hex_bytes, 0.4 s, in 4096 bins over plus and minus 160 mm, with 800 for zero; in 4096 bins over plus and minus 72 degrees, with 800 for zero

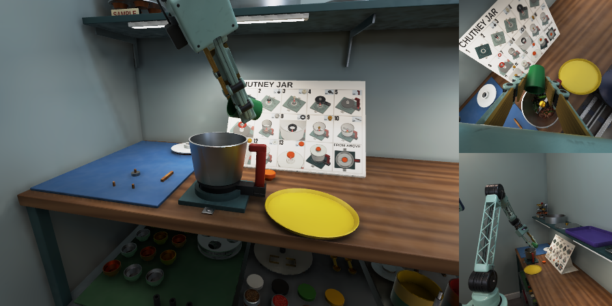R 25 54 521, 39 80 46, 34 33 -88, 50. Camera 266, 0 30 95, 100 -1 0

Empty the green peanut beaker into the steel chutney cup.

8837ED82978C64C872C36
